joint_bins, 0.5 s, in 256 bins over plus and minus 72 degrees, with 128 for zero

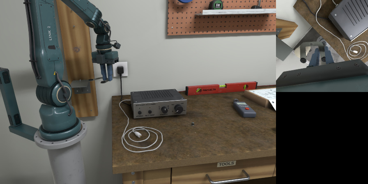R joints 0 -3 131 0 48 -5, 286 0 1036, 5 0 -100, 9 -100 0, 18. Camera -396 -538 1271, 82 46 -34, 48 -88 -3

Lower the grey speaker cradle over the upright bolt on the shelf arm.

94 132 124 126 127 110 28
